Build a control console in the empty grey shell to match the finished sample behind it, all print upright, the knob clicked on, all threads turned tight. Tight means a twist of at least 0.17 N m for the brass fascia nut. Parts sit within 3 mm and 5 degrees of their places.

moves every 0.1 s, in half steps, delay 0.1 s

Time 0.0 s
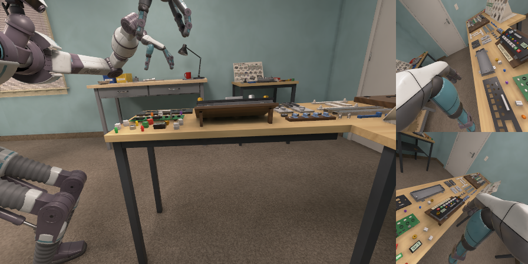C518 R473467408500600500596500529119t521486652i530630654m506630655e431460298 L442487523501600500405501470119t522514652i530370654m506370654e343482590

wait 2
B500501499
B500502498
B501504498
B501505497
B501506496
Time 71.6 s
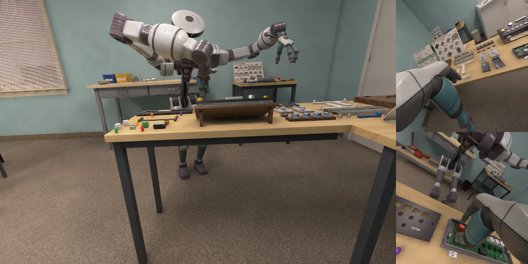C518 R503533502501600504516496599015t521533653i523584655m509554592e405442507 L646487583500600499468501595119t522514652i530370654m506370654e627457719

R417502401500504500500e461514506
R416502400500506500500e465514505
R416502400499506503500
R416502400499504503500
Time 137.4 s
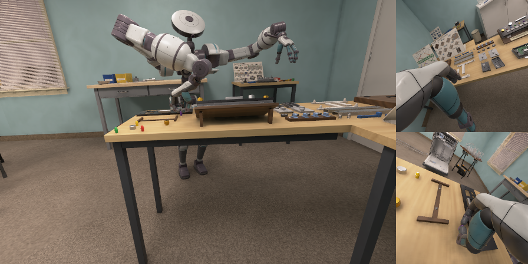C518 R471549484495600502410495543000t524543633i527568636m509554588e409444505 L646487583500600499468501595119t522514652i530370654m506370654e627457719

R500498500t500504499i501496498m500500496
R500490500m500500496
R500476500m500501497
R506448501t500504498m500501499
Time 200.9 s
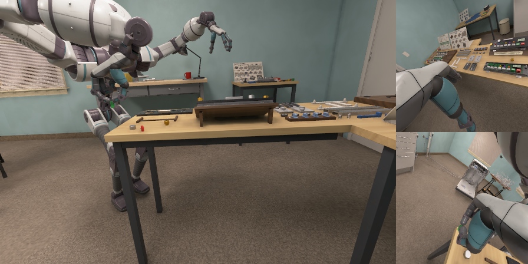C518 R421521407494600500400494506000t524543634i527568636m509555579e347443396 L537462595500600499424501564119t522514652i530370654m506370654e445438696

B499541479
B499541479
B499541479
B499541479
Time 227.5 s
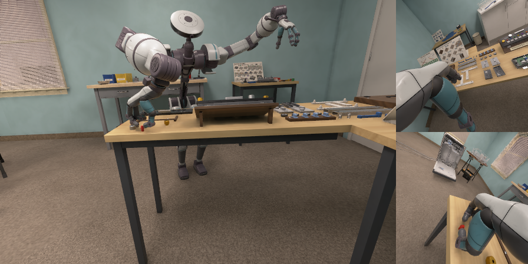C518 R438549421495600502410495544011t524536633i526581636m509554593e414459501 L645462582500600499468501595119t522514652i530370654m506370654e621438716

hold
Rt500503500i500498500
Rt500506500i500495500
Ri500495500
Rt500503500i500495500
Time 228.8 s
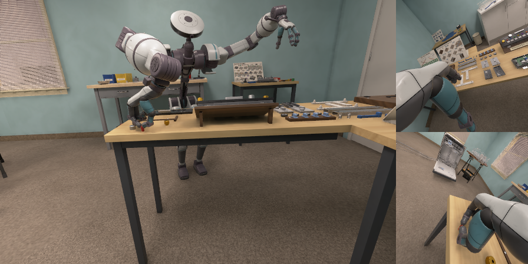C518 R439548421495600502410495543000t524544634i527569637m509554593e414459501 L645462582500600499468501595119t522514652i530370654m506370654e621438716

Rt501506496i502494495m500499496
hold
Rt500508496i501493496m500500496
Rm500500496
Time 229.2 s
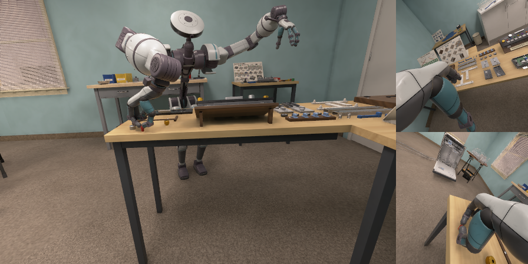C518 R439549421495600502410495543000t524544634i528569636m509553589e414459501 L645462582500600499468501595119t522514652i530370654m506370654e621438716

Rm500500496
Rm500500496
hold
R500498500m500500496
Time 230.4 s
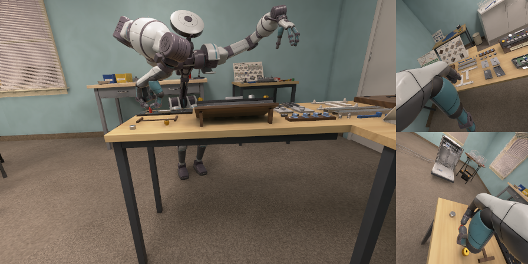C518 R449532431495600502410494543000t524544634i527569636m509555579e412447503 L645462582500600499468501595119t522514652i530370654m506370654e622438716

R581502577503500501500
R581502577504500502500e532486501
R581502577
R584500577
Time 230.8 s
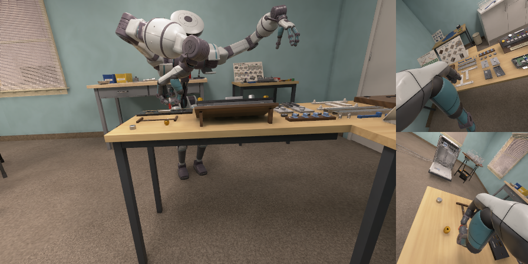C518 R467532448493600502410493543000t524544634i527569636m509556579e416444503 L644462582500600499468500595119t522514652i530370654m506370654e622438716

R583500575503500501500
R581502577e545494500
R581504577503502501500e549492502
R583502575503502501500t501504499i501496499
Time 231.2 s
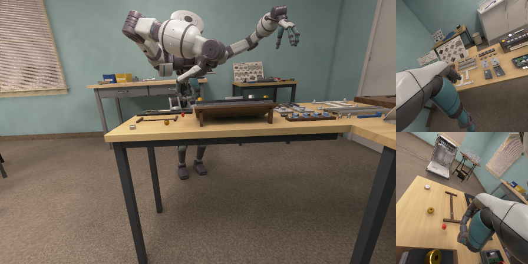C518 R484532464492600502410492543000t524548631i528564633m509556579e424442503 L644462582500600499468500595119t522514652i530370654m506370654e622438716

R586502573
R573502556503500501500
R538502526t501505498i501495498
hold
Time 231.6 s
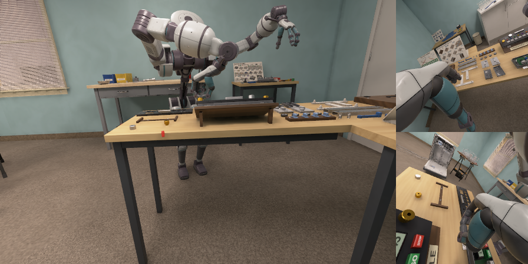C518 R499531476491600503410491543000t524548632i529564634m509556579e436442504 L645462582500600499468500595119t522514652i530370654m506370654e622438716

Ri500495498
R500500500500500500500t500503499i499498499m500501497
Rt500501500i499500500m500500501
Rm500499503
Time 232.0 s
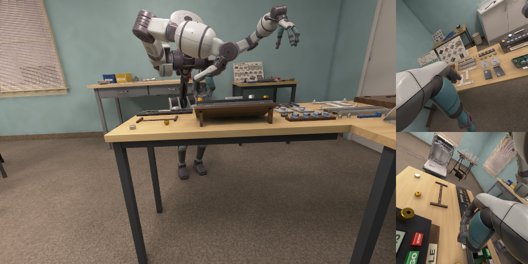C518 R500532477491600504410490543000t524548632i528563634m509556578e437442504 L644462582500600499468501595119t522514652i530370654m506370654e622438716

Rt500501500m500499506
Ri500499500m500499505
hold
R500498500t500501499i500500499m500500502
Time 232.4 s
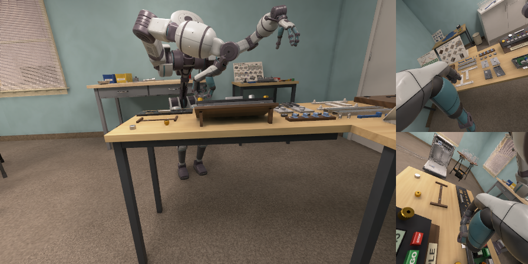C518 R500532477491600503410490543000t524548633i528565635m509555583e437442504 L644462582500600499468501595119t522514652i530370654m506370654e622438716

R500488500t501497500i500504500m500500503
R498474501t500491501i499512500m500501504
R496454500499500498500t500487502i498515500m499501505
R486438500t500490500i498512500m499500506
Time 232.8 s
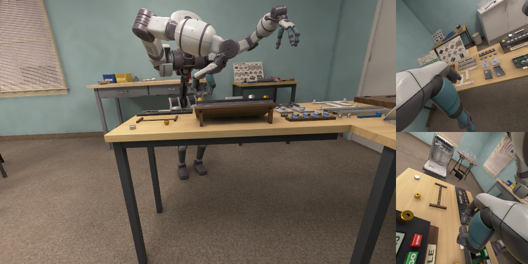C518 R500528477491600503410490543000t524543633i527572635m509555587e436441504 L645462582500600499468501595119t522514652i530370654m506370654e622438716

R462432500498500497500t500495499m500499505
R434438501500502496500t500499499m500500502e426454514
R412456503500502496500m500500501
R400476502500500496500
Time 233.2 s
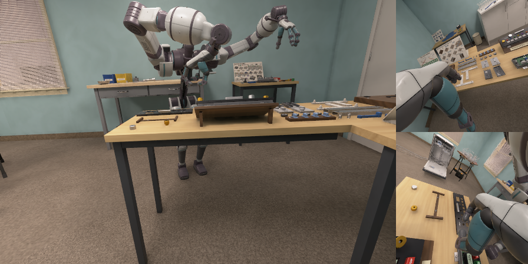C518 R490514477494600502410494544012t524535633i526581635m508555592e425432507 L645462582500600499468501595119t522514652i530370654m506370654e622438716

R395490502500500496500
R395496502500502496500e392494520
R397496501500502496500e397496524
R401496503e404498527
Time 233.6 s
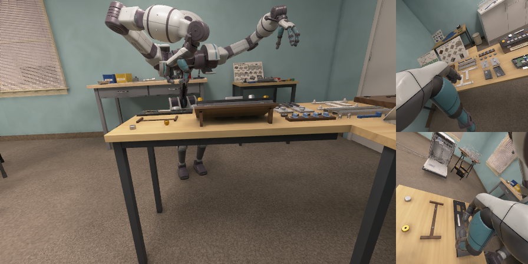C518 R468512478499600501410498544012t524536633i526581635m508555593e401429510 L644462582500600499468501595119t522514652i530370654m506370654e622439716

R412496503500500500500
R430498501500500500500
R453498501
R472500501500500500500
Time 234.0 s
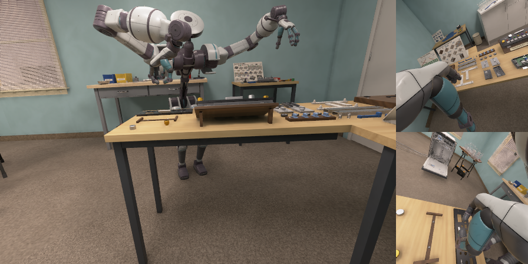C518 R450511479500600500410500545012t524536633i526581635m508555593e383430516 L644462582500600499468501595119t522514652i530370654m506370654e622438716

R488500500
hold
hold
hold
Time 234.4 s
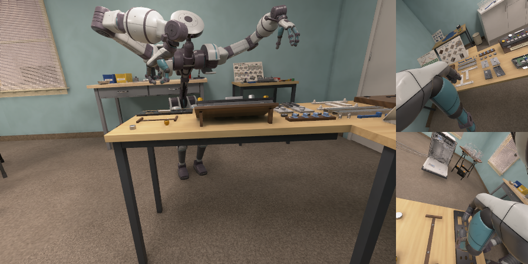C518 R448511479500600500410500544012t524535633i526581635m508555593e379431517 L645462582500600499468501595119t522514652i530370654m506370654e622438716

B500499501
B500497502
B500496503
B500494504
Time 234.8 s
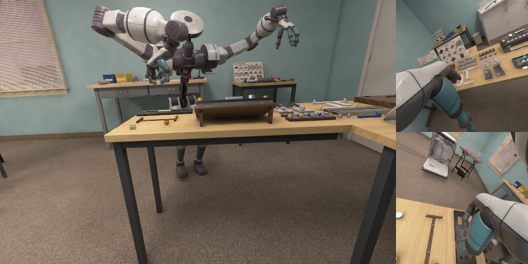C518 R448511479500600500410500544012t524535633i526581635m508555593e379431517 L644462583500600499468501595119t522514652i530370654m506370654e621438716

B500492505
B499490507
B499489508
B499487509
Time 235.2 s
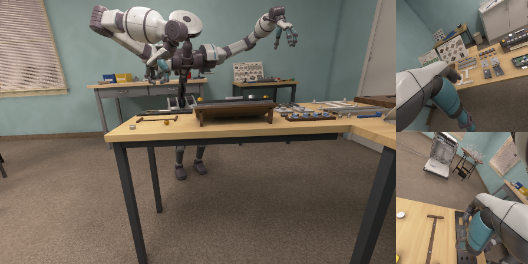C518 R448511477500600500409500543012t524535633i526581635m508555593e378431514 L642462585500600499466501594119t522514652i530370654m506370654e617438717

B500486510
B500484511
B500482512
B499481513
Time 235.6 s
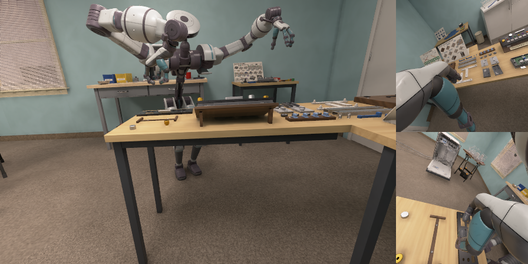C518 R447511475500600500408500540012t524535633i526581635m508555593e377431510 L638462588500600499463501593119t522514652i530370654m506370654e609438720

B499479514
B499478515
B499477517
B499475518
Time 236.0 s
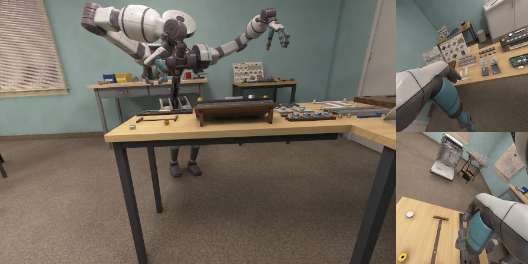C518 R446511472500600500407500536012t524535633i526581635m508555593e375431504 L632462593500600499459501591119t522514652i530370654m506370654e598438723

B500473518
B500472519
B499471520
B499470521
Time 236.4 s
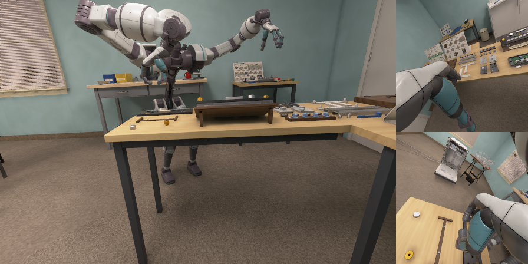C518 R446511467500600500405500530012t524535633i526581635m508555593e373431495 L624462599500600499454501589119t522514652i530370654m506370654e583438727

B499469522
B499468522
B499467523
B499465524
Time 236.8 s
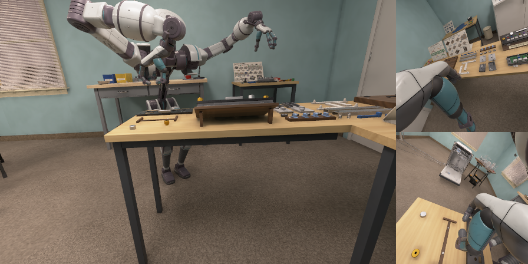C518 R446511462500600500403500524012t524535633i526581635m508555593e371431485 L615462606500600499448501586119t522514652i530370654m506370654e566438731

B499464525
B500464525
B500463525
B499462526
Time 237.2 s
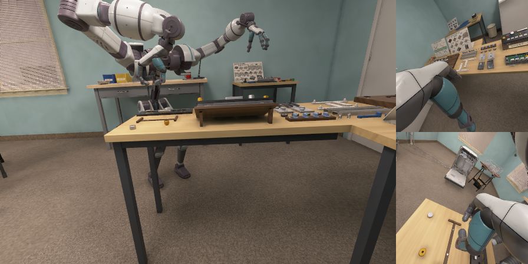C518 R446511456500600500401500516012t524535633i526581635m508555593e369431474 L604462612500600499442501581119t522514652i530370654m506370654e545438733

B499462527
B499462527
B499461527
B499460527
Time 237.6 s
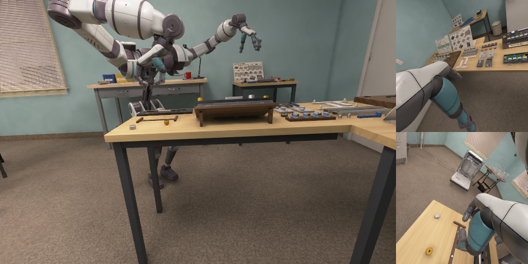C518 R447511450500600500400500508012t524535633i526581635m508555593e369431461 L591462618500600499435501576119t522514652i530370654m506370654e523438734

B499459528
B499459528
B500459528
B500460528
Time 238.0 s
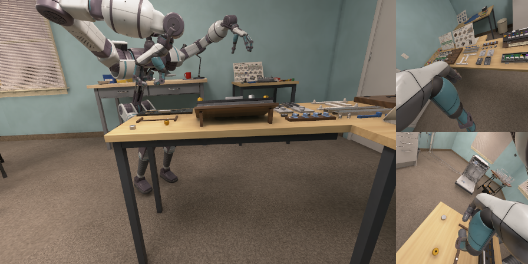C518 R447511443500600500400500500012t524535633i526581635m508555593e369431448 L577462623500600499429501571119t522514652i530370654m506370654e500438733

B499460529
B499459529
B499459528
B499459528
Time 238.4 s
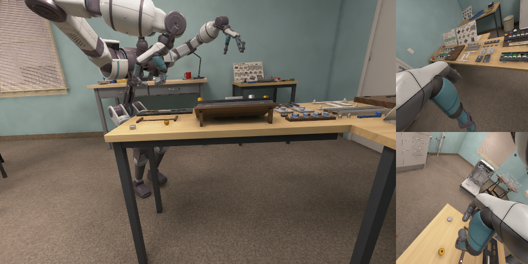C518 R450511436500600500400500491012t524535633i526581635m508555593e371431434 L563462627500600499423501564119t522514652i530370654m506370654e477438730

B499459528
B499460528
B499460527
B500461527
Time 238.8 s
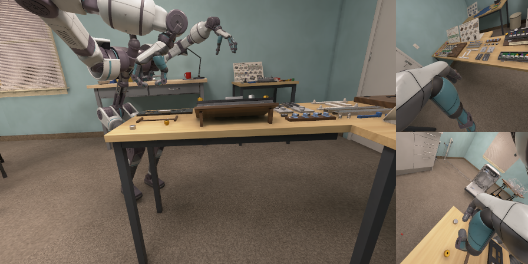C518 R452511430500600500402500483012t524535633i526581635m508555593e374431421 L549462630500600499418501557119t522514652i530370654m506370654e454438724

B500461527
B499462527
B499462526
B499463526
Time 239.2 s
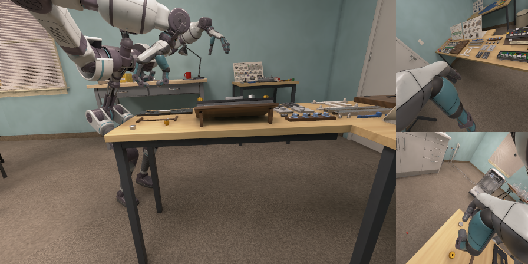C518 R455511424500600500403500474012t524535633i526581635m508555593e378431409 L535462631500600499414501550119t522514652i530370654m506370654e432438718

B499464525
B499465524
B499466524
B499466523
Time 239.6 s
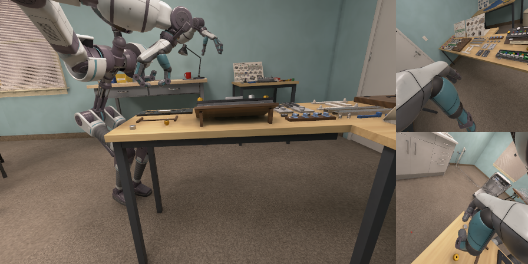C518 R458511419500600500406500467012t524535633i526581635m508555593e382431398 L522462631500600499410501544119t522514652i530370654m506370654e413438710

B500467522
B500469522
B499470521
B499471520
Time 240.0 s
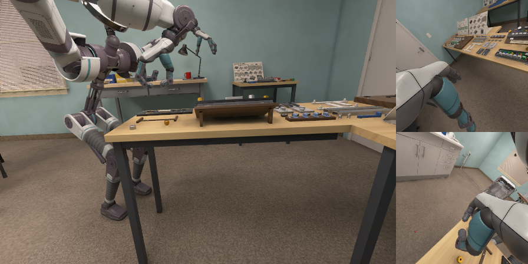C518 R461511414500600500408500461012t524535633i526581635m508555593e387431388 L510462631501600499407501538119t522514652i530370654m506370654e396438701

B499472519
B499474519
B499475517
B500476516
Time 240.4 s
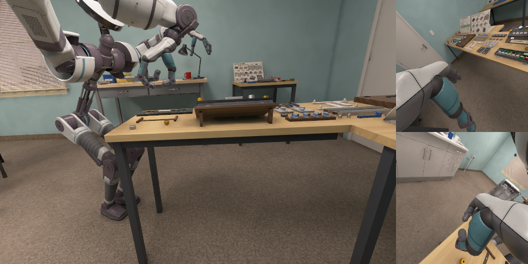C518 R464511411500600500410500456012t524535633i526581635m508555593e391431380 L500462630501600499405501532119t522514652i530370654m506370654e382438693

B500478515
B499480515
B499481514
B499482512
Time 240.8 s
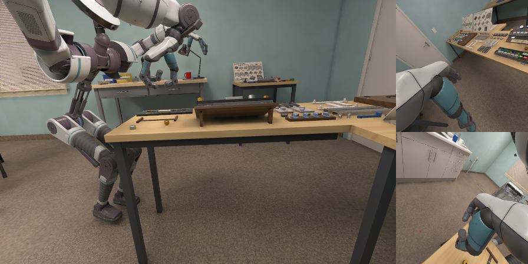C518 R466511408500600500413500452012t524535633i526581635m508555593e395431374 L493462629500600499404501528119t522514652i530370654m506370654e371438686

B499484511
B500486510
B500487509
B500489508
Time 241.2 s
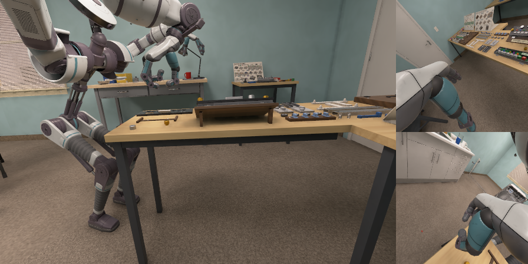C518 R468511406500600500414500449012t524535633i526581635m508555593e398431370 L487462627501600499403501525119t522514652i530370654m506370654e363438681

B499490507
B499492505
B500494504
B500496503
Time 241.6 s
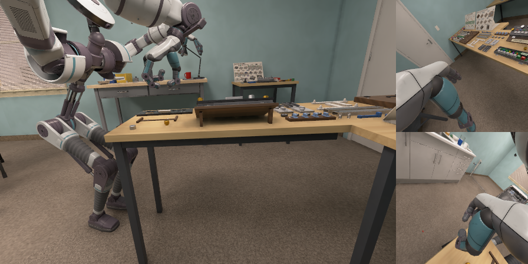C518 R469511405500600500415500447012t524535633i526581635m508555593e400431367 L484462627501600499403501523119t522514652i530370654m506370654e359438678

B500497502
hold
hold
B499498501
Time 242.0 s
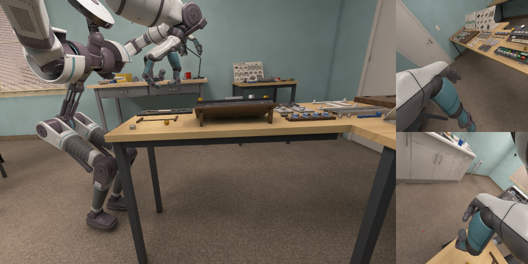C518 R469511405500600500415500447012t524535633i526581635m508555593e401431366 L483462626500600499403501522119t522514652i530370654m506370654e357438676

B499496502
B499494504
B498493504
B498492505
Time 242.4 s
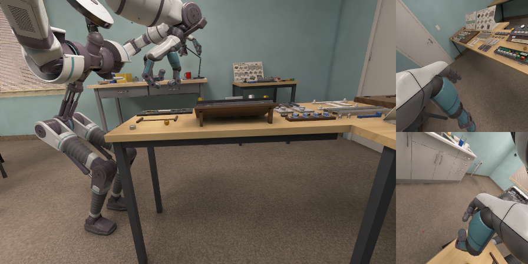C518 R469511404500600500416500446012t524535633i526581635m508555593e401431365 L482462626500600499402501521119t522514652i530370654m506370654e356438675

B497490506
B497489507
B497487508
B497486509
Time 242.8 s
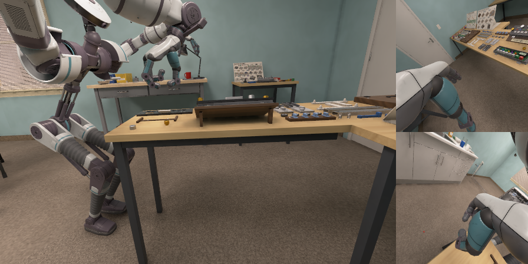C518 R469511403500600500417500444012t524535633i526581635m508555593e402431363 L477462625500600499402501520119t522514652i530370654m506370654e351438672

B496484510
B495483510
B495482511
B495481512
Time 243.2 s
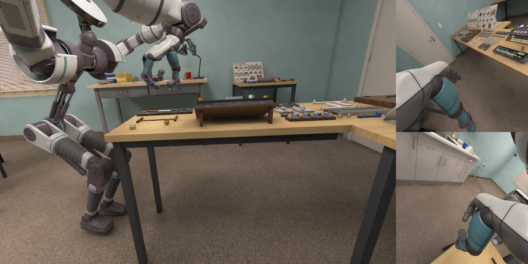C518 R469511401500600500419500442012t524535633i526581635m508555593e403431359 L471462623500600499401501517119t522514652i530370654m506370654e343438667

B495479513
B494477514
B494476514
B494475515
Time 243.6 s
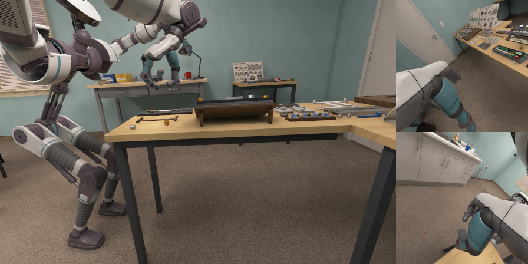C518 R469511398500600500421500439012t524535633i526581635m508555593e405431354 L462462620500600499401501513119t522514652i530370654m506370654e333438659

B494474516
B493473517
B493472517
B493471518
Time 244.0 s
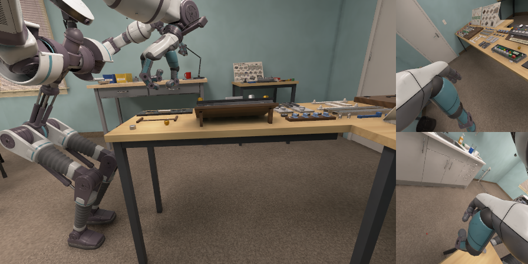C518 R470511395500600500424500435012t524535633i526581635m508555593e408431347 L453462617501600499400501508119t522514652i530370654m506370654e321438649

B492469519
B492468519
B492468520
B492467521
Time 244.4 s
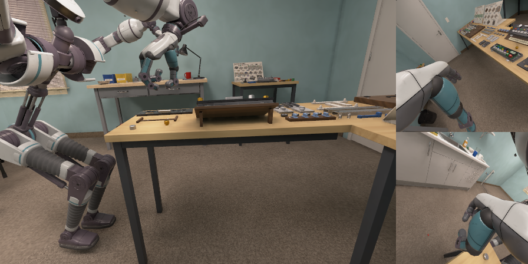C518 R470511391500600500428500431012t524535633i526581635m508555593e411431340 L439462611501600499400501502119t522514652i530370654m506370654e308438636

B492466521
B491465521
B491464522
B491463523
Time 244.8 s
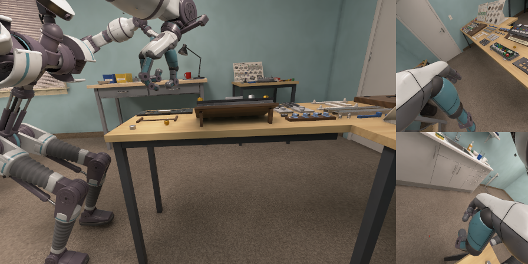C518 R471511387500600500433500426012t524535633i526581635m508555593e415431332 L426462604501600499400501496119t522514652i530370654m506370654e293438621

B491462523
B491462523
B491462523
B491461524
